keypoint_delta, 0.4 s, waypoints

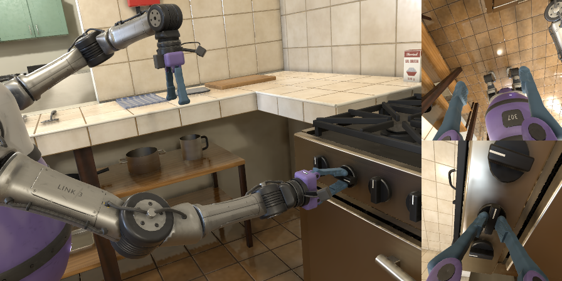R 281 376 827, 92 0 39, 0 100 0, 16. L -110 143 963, 0 100 0, 39 0 -92, 100. Camera 1196, -3 27 96, 99 12 0

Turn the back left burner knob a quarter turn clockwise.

R499500500500484501500513501 L500500500
